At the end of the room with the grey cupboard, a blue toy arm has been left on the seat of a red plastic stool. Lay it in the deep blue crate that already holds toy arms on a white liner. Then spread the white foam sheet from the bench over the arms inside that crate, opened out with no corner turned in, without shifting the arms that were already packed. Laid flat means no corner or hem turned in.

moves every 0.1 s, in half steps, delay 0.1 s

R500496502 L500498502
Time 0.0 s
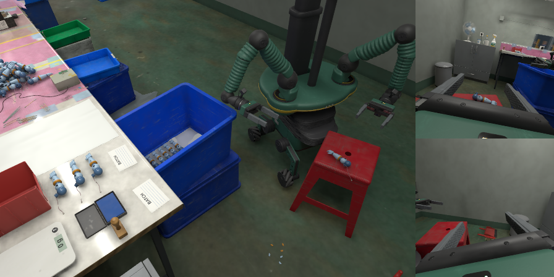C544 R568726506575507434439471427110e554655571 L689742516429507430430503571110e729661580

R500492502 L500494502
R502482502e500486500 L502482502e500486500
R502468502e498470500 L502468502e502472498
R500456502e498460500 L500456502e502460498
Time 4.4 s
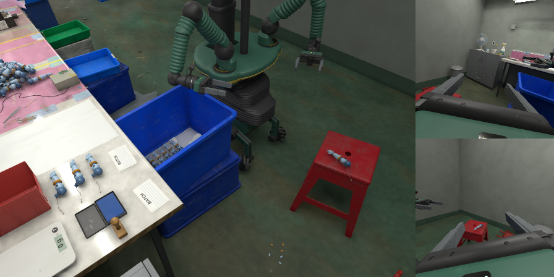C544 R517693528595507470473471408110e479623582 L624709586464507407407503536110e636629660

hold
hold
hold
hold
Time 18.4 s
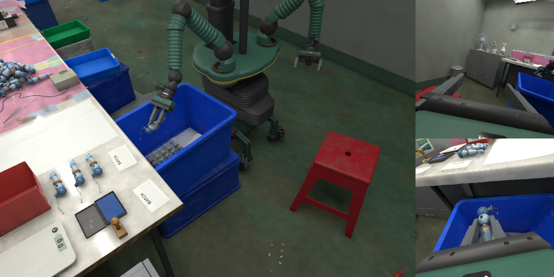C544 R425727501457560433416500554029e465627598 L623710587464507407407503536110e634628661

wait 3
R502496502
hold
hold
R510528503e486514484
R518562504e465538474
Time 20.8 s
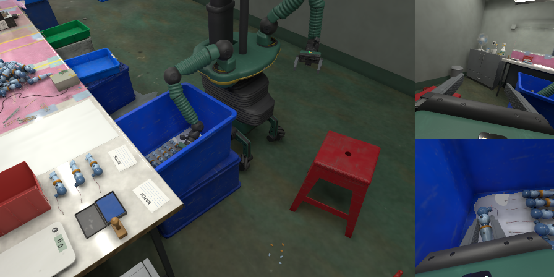C544 R445814502457560432416500554029e447705574 L623710587464507407407503536110e634628661

R500544502
R500522502500500500527
R502506502
hold
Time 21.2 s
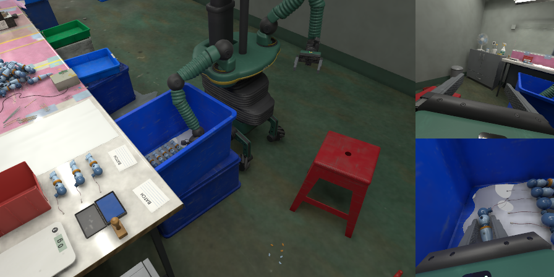C544 R445821503457560433416500554049e449711574 L623710587464507407407503536110e634628661

R500496500
hold
hold
hold
R500464500
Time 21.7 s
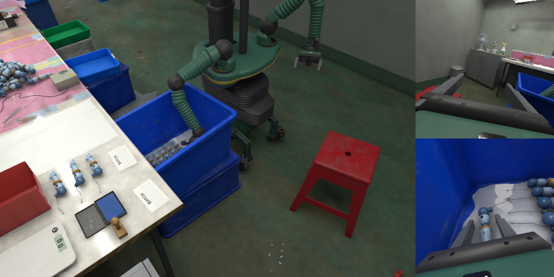C544 R445821502457560433416500554056e449711574 L623710587464507407407503536110e634628661

R500428502
R496404504
R491394507500502500500
R481390512500504500500
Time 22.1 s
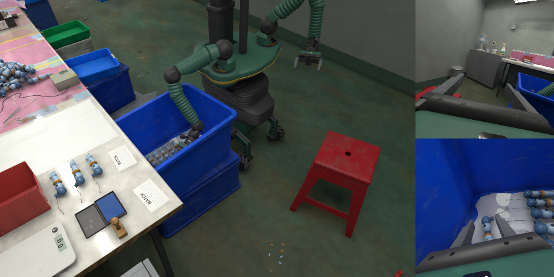C544 R445807503457560433416500554056e446700575 L623710587464507407407503536110e634629661

R470390519498506502503
R461394524498506502500
R456398529498506502504
R452398533498508502500e506398535
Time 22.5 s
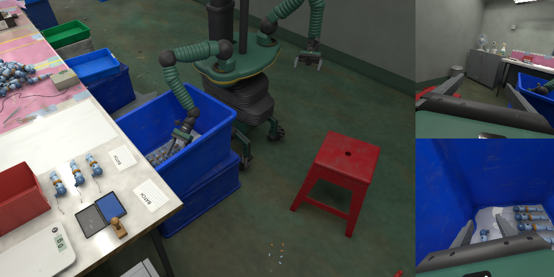C544 R438784507454559434418500557061e442680581 L623710587464507407407503536110e634629661

R452398531498508502500e524386521
R452400531498508502500e531388526
R454400531498508502503e532398540
R452400533498508502500e544398537
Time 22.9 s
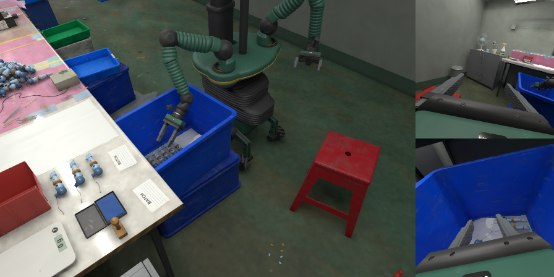C544 R428763514450558436421500562064e445656588 L623710587464507407407503536110e634629661

R452400533498508502500e557400531
R452400531500508502500
R452400529500508502506
R451402527498508502500e571426528
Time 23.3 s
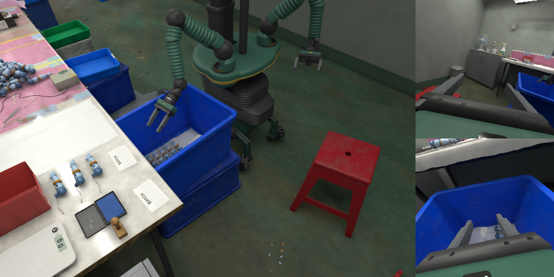C544 R418742520445557439425499566070e457635596 L623710587464507407407503536110e634629661

R445402522498508502505e574436522
R442402514498510502500e566450520
R437404507498510502508e555462514
R432408496498508502500e540474505
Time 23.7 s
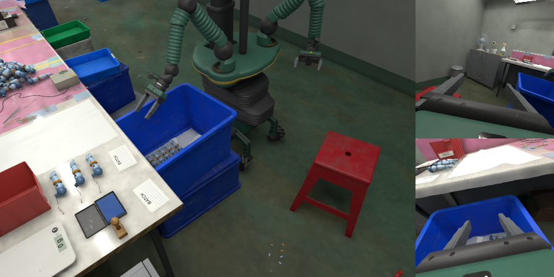C544 R406722524441555442430500571081e472622601 L623709587464507407407503536110e634629661

R427414484500508502510e523486497
R425424471500508502500e508498483
R422430461498508502510
R421436455498508502500
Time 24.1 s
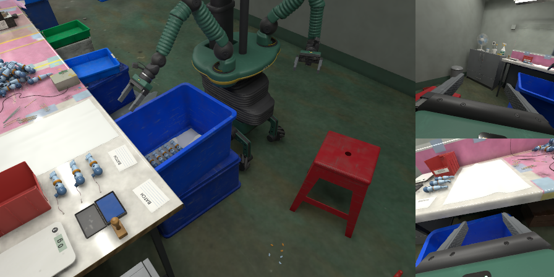C544 R390705520437555445434500575100e477618601 L623710587464507407407503536110e634629661

R423442451498508502507
R434452456498506502500
R449460466498504502500
R472476483
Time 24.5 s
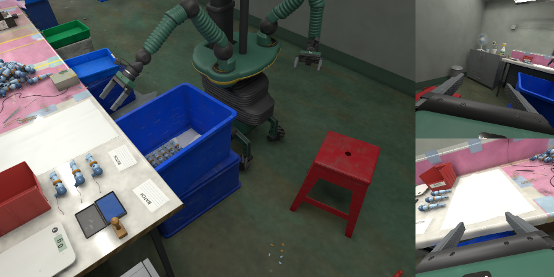C544 R374693509434554447438501578110e474622589 L623710587464507407407503536110e634628661

R492490497500502502500
hold
hold
hold
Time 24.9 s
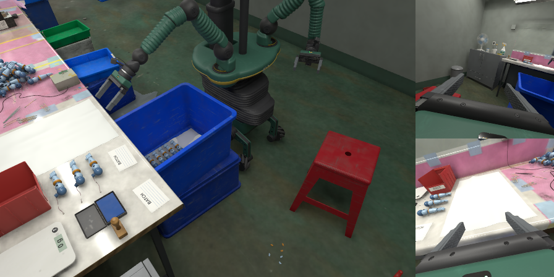C544 R373692508434553448438500579110e475623588 L623710587464507407407503536110e634628661

hold
hold
R500498502
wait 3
R479504486
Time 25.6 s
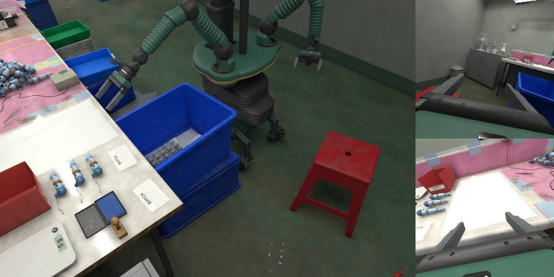C544 R373692508433553448438500579110e475623587 L623710587464507407407503536110e634629661

R459512469
R443522455
R437524451e463562439
R441528453e467568440
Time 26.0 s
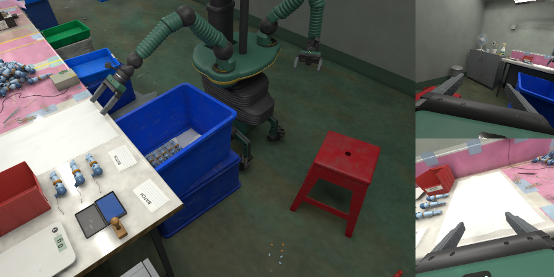C544 R365695502434554448438500579110e469629581 L623709587464507407407503536110e634628661

R450530458e467568452
R468530476e475548473
R489526493498502502500e485524492
R500512502
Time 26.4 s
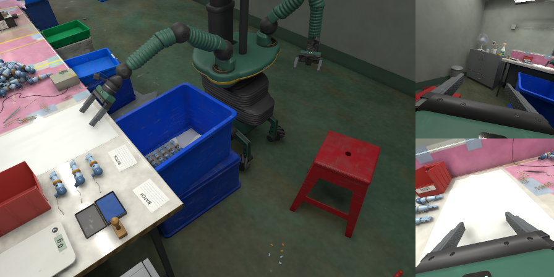C544 R355703494434554448438500579110e462642571 L623709587464507407407503536110e634628661

hold
R500496502
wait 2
R502498502
R502500502
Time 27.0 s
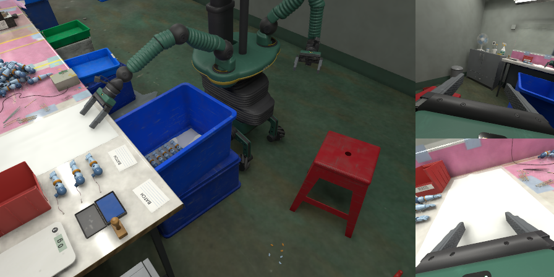C544 R354705494433553448439500579110e461643571 L623710587464507407407503536110e634629661

R500500502
R500500502500500500490
R500498502500500500490
R502500502500500500490
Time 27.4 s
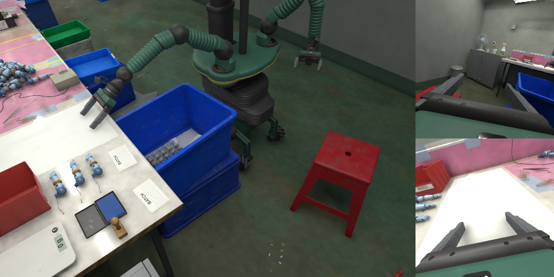C544 R355705494433553448439500579105e461644571 L623710587464507407407503536110e634629661

R502500502500500500490
R500500502500500500490
R500502502500500500490
R500502502500500500492
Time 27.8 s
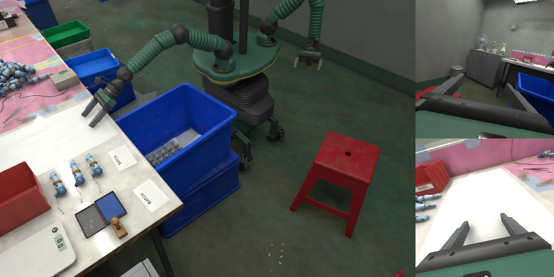C544 R355705494433553448439500579085e461644571 L623710587464507407407503536110e634629661

hold
R500502502500500498490
R500502502502500498490
R500502502502500500490
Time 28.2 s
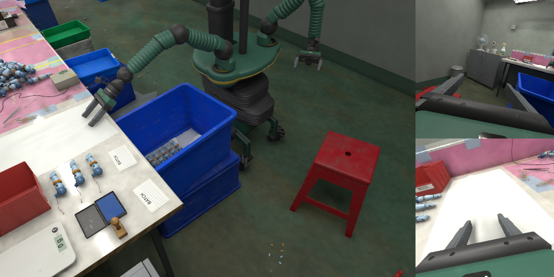C544 R355705494433552448439500579067e461644572 L623710587464507407407503536110e634629661

R500504502500500500490
R500504502500500498490
hold
hold
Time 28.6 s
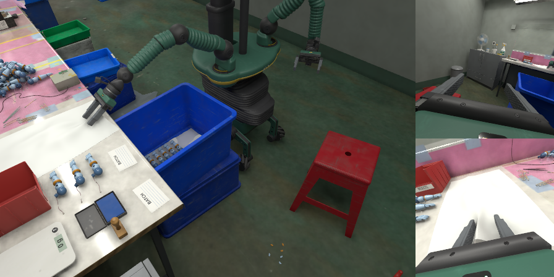C544 R355705494433552448439500579048e461644571 L623710587464507407407503536110e634629661

hold
R500502502500500500490
R500502502500500500490
R500504502500500498490
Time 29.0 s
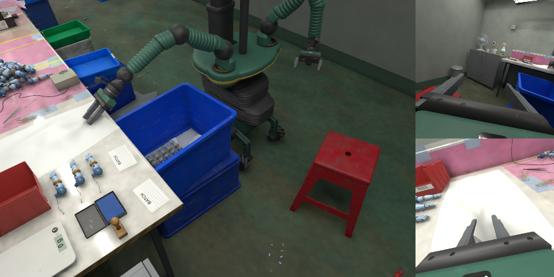C544 R355705494432552448439500579039e461644571 L623710587464507407407503536110e634629661

R500504502500500498490
R502504502502498500490
R502504502502498500490
R500504502500500498492
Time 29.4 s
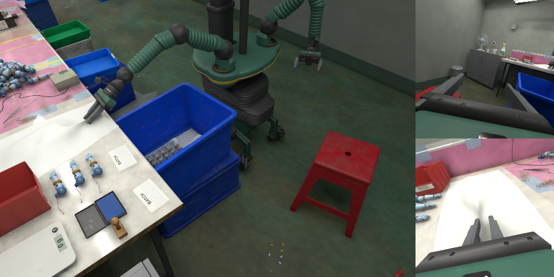C544 R355705494433552448438499579021e461644572 L623710587464507407407503536110e634629661

hold
hold
hold
R503484506
R511468511
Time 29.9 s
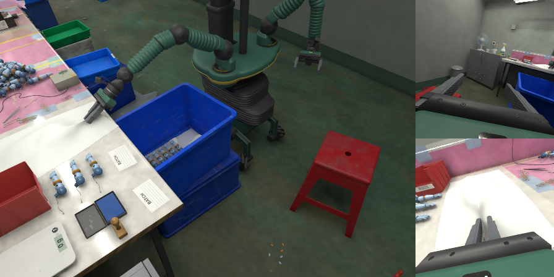C544 R355705494433552448438500579016e461644572 L623710587464507407407503536110e634629661

R524452521500500500503
R537450532
R544456539
R546466539
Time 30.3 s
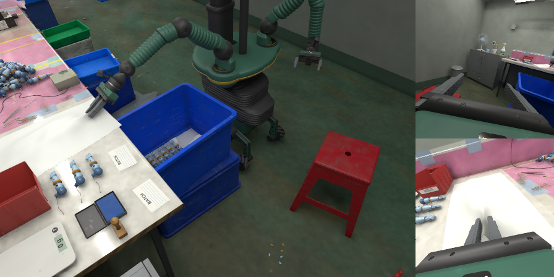C544 R359698497433553448438500579018e466636575 L623709587464507407407503536110e634629661

R539476533
R530482523
R515490514
hold
